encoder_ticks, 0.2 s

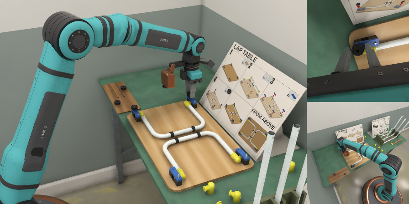R joints -14 24 90 0 66 -160, 842 200 762, 1 0 -100, -10 -100 0, 34. Camera 138 -903 1546, 36 76 -54, 90 -44 -1
1883,2317,3068,2045,2799,231,34

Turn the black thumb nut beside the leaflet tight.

1883,2318,3067,2044,2801,357,0
